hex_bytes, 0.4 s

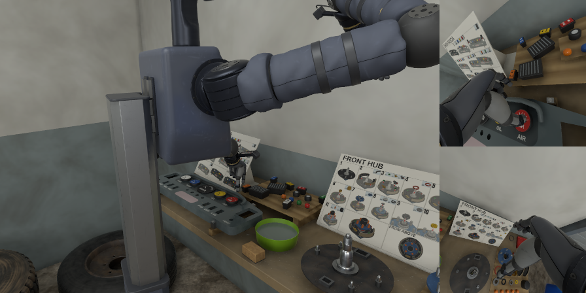R 385 53 860, 0 100 0, 91 0 41, 96, tips 15 -12 123, 21 106 124, 4 106 125, -13 107 122, -28 104 102. L 75 515 1238, 0 100 1, -32 1 -95, 50, tips 16 -3 124, 15 -92 125, 6 -43 75, -10 -40 66, -22 -39 60. Base. Camera 1492, -1 27 96, 100 3 0

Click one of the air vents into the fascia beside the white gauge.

800800800800800800000800800800800800800800800800800800800800800800A6D4688357D47FBD038A37E07F97FF80080C7FF800800800800800800800800800800800800
